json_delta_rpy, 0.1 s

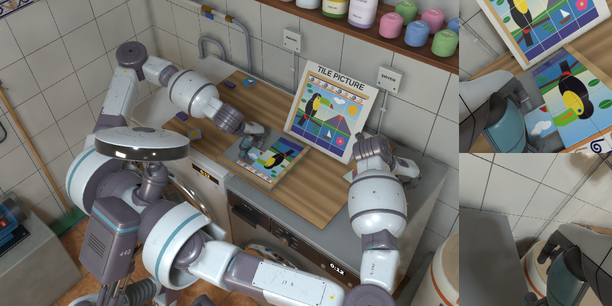R 704 -502 149, 1 -1 -100, 76 -65 1, 37, tips 23 18 142, 23 97 143, 9 54 93. L 615 29 41, -11 0 -99, -99 -5 11, 36, tips 21 -20 141, 23 -98 144, 9 -55 85. Base. Camera -248 -791 1314, 46 51 -73, 68 -73 -8

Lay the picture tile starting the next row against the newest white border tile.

{"left": {"position": {"x": -6.9, "y": -0.3, "z": -0.4}, "rotation": {"roll": 0.1, "pitch": 0.5, "yaw": 0.0}, "grip": 0.31, "thumb": {"thumb_x": 1.5, "thumb_y": 2.2, "thumb_z": 1.4}, "middle": {"middle_x": 0.0, "middle_y": 0.7, "middle_z": 1.8}}}
